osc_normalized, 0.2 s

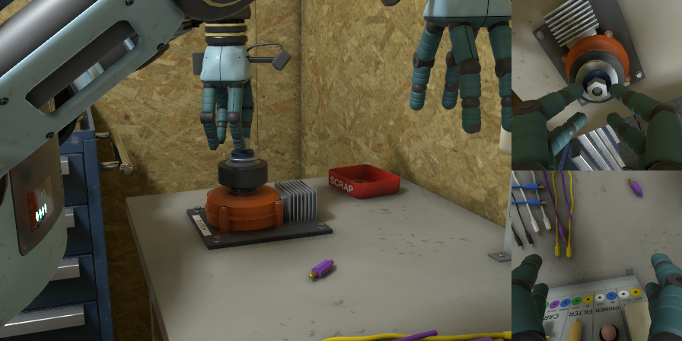R 545 -61 217, 0 0 -100, 0 100 0, 112, tips 19 -66 131, 19 66 131, -19 66 131, -19 -66 131. L 332 226 135, 0 0 -100, -30 -95 0, 26, tips 19 21 131, 19 -22 131, -19 -20 131, -19 20 130. Base. Camera 279 -624 313, 10 96 -26, 99 -11 -2

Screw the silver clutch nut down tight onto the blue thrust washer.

[0.000, 0.000, 0.000, 0.000, 0.000, 0.000, -1.00, 0.000, 0.000, 0.000, 0.000, 0.000, 0.000, 0.000, 0.000, 0.000, 0.000, 0.000, 0.000, 0.011, -0.051, 0.002, 0.000, 0.001, 0.691, 0.51, 0.000, 0.000, 0.000, 0.000, 0.000, 0.000, 0.000, -0.007, 0.000, 0.000, 0.007, 0.000, 0.000, 0.000, 0.000]
